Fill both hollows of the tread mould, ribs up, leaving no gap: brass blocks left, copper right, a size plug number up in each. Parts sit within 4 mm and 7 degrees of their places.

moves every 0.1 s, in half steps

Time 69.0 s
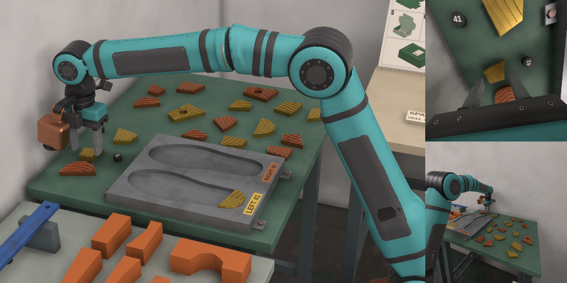C532 R428725613500600500593500462053

R503512501
R503504501501502502460
R502500499501502502460
R502498499500500500460
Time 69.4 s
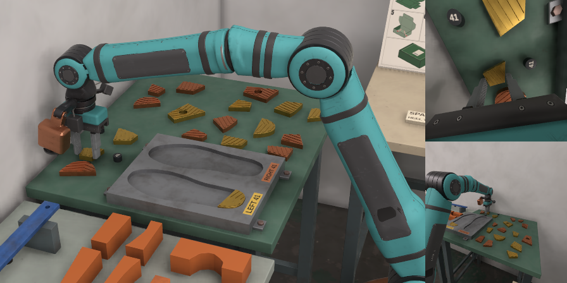C532 R428727614500600500592500462041

R502498499500500500490
R502496499500500500490
R508484498500500500490
R516470491
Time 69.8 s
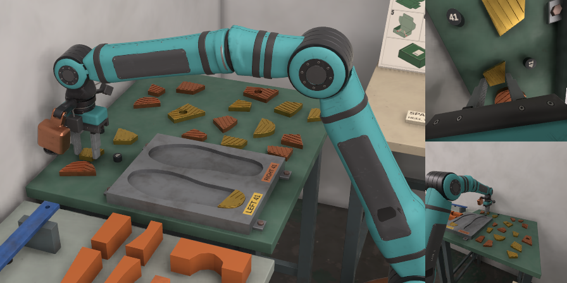C532 R428727613500600500592500462041

R537454476
R557446461
R584446440
R605450426
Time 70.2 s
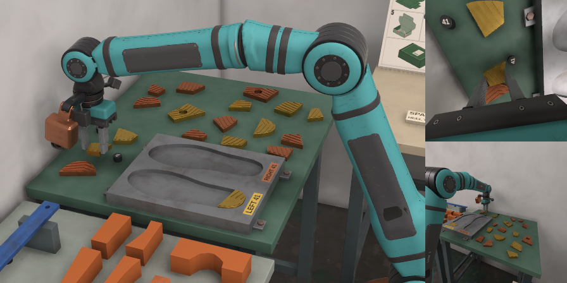C532 R435720608500600500593500462041

R618458415
R624464413
R626472413
R625476411
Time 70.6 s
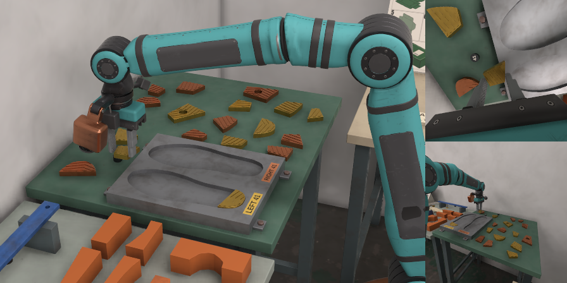C532 R455714594500600500593500462041

R627480410
R627482410
R627486410
R627490410
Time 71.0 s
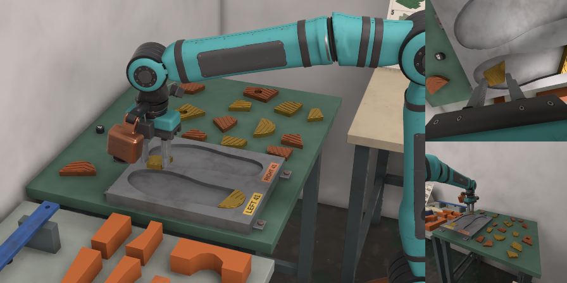C532 R475712579500600501593501462041

R627494410
R626498413
R615504420
R596510432
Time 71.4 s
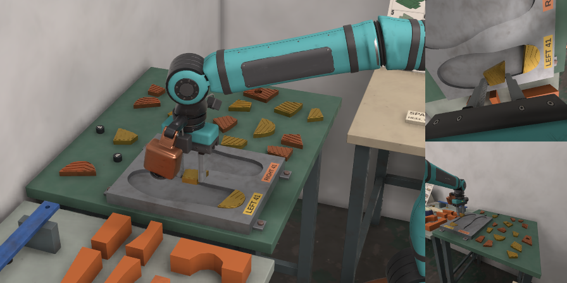C532 R495712565500600501593501462041

R565522455
R536530474
R515530489
R505524496500498500500
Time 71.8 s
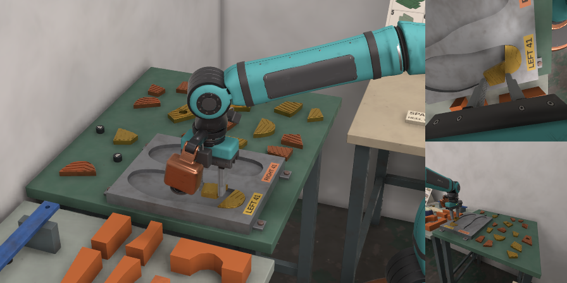C532 R503716559500600500593500462041

R504512499
hold
hold
hold
